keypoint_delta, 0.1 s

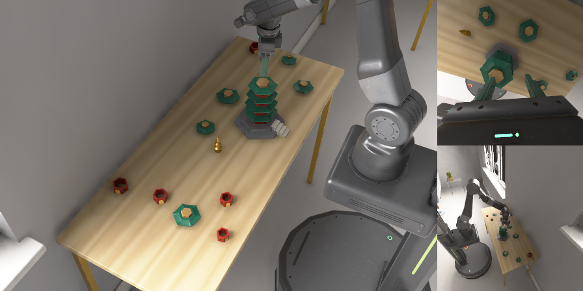R 142 927 1186, -2 100 0, 7 0 100, 64. Base. Camera 1852, 0 74 67, 100 0 0

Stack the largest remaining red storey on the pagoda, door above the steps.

R503515550484499502506499499
